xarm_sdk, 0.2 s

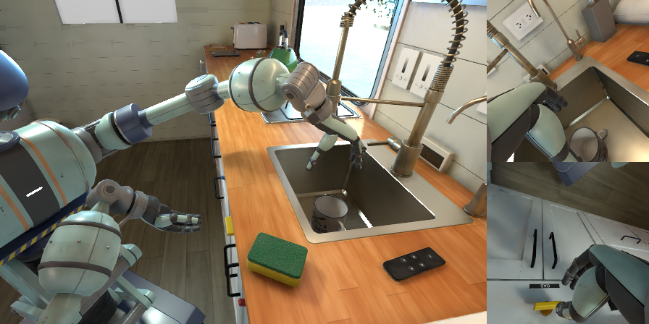R 427 163 841, 90 42 -12, -29 38 -88, 28, tips 14 24 124, 22 66 125, 4 68 125, -12 77 122. L 708 353 989, 0 0 -100, -85 -53 0, 96, tips 15 13 123, 21 -106 124, 4 -106 126, -13 -107 122. Camera 731 -194 1336, -36 75 -56, 90 44 1
right.set_servo_cartesian([427.2, 162.5, 841.3, -97.6, 27.5, -68.4])
right.set_gripper_position(249)
right.move_thumb(14.3, 23.8, 124.1)
right.move_index(21.9, 66.0, 124.8)
right.move_middle(3.9, 67.8, 125.0)
right.move_ring(-11.9, 77.3, 121.7)
left.set_servo_cartesian([708.0, 353.1, 989.0, 180.0, -0.1, -58.2])
left.set_gripper_position(850)
left.move_thumb(14.6, 12.6, 122.8)
left.move_index(21.2, -105.9, 123.9)
left.move_middle(3.9, -106.4, 125.6)
left.move_ring(-12.9, -106.6, 121.7)

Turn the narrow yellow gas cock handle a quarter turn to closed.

right.set_servo_cartesian([424.3, 162.5, 842.3, -97.7, 27.5, -68.5])
right.set_gripper_position(403)
right.move_thumb(15.3, 14.8, 124.1)
right.move_index(20.9, 77.0, 124.8)
right.move_middle(3.9, 77.8, 125.0)
right.move_ring(-12.9, 87.3, 121.7)
left.set_servo_cartesian([708.3, 353.1, 988.8, 180.0, -0.2, -58.2])
left.move_thumb(14.7, 12.6, 122.9)
left.move_index(21.0, -105.5, 124.5)
left.move_middle(3.9, -105.9, 125.5)
left.move_ring(-12.8, -106.8, 121.7)
